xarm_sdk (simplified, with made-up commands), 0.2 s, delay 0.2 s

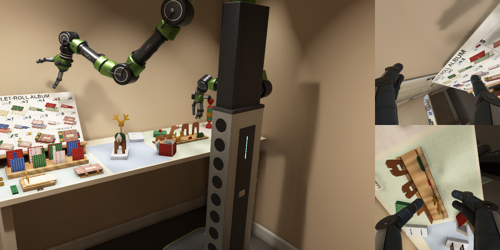R 360 -204 193, 9 3 -100, -92 38 -7, 55, tips 0 -37 145, 12 36 146, -12 36 147. L 709 564 450, 74 40 -54, -47 -26 -84, 126, tips 0 75 145, 12 -74 147, -12 -74 147. Base. Camera -943 1130 641, 69 -67 -27, -69 -73 4
right.set_servo_cartesian([360.2, -203.6, 192.9, -175.9, 3.4, -112.0])
right.set_gripper_position(374)
right.move_thumb(0.0, -36.7, 145.4)
right.move_index(11.5, 35.5, 146.5)
right.move_middle(-11.5, 36.1, 146.8)
left.set_servo_cartesian([709.0, 564.4, 449.9, -122.6, -0.1, -61.5])
left.set_gripper_position(850)
left.move_thumb(0.0, 75.2, 145.4)
left.move_index(11.5, -74.1, 146.5)
left.move_middle(-11.5, -74.1, 146.5)
base.move(0.0, 0.0, 0.0)

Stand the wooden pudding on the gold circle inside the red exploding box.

right.set_servo_cartesian([392.1, -316.4, 193.1, -175.9, 6.5, -135.7])
right.set_gripper_position(376)
right.move_thumb(0.0, -37.0, 145.4)
right.move_middle(-11.5, 36.4, 146.8)
left.set_servo_cartesian([709.2, 564.4, 449.9, -122.6, -0.2, -61.4])
